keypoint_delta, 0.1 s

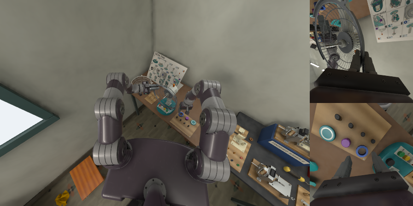R 254 820 447, -3 100 0, -100 -3 0, 60. L 19 645 580, 94 21 28, -21 -32 93, 13. Base. Camera 901, 0 84 55, 100 0 0

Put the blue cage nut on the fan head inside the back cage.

R494525503505498505505502502 L500500500503504488498495513
